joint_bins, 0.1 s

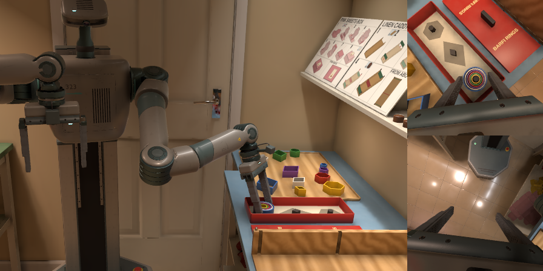R joints 105 33 -88 115 -74 94 -97, 510 -115 274, 0 0 -100, 0 100 0, 128. L joints 66 -14 88 126 130 93 -66, 444 550 37, 26 23 -94, 66 -75 0, 78. Torso joints 669. Base. Camera 1619 -95 694, -90 32 -30, 32 95 4

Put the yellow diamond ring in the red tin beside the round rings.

128 128 128 128 128 128 128 255 131 132 126 128 123 133 126 155 128 128 128 128
